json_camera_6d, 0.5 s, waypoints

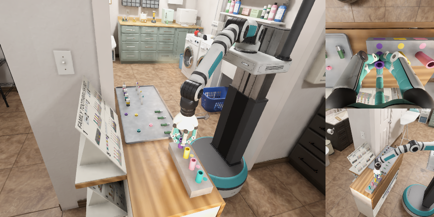R 87 144 826, -9 84 53, -61 38 -70, 18, tips 0 -16 146, 14 -5 146, 9 14 147, -11 15 146, -17 -5 146. Base. Camera 632, 9 -84 -53
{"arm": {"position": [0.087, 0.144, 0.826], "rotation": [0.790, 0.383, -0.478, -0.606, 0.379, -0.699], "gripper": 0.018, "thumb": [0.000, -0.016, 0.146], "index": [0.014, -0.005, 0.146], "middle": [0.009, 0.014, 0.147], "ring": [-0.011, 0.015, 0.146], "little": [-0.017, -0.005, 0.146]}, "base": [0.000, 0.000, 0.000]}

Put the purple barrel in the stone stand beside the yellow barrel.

{"arm": {"position": [0.087, 0.145, 0.826], "rotation": [0.790, 0.383, -0.478, -0.606, 0.378, -0.699], "gripper": 0.021, "thumb": [0.000, -0.017, 0.146], "index": [0.015, -0.005, 0.146], "middle": [0.011, 0.015, 0.146], "ring": [-0.011, 0.016, 0.146], "little": [-0.020, -0.006, 0.145]}, "base": [0.000, 0.000, 0.000]}
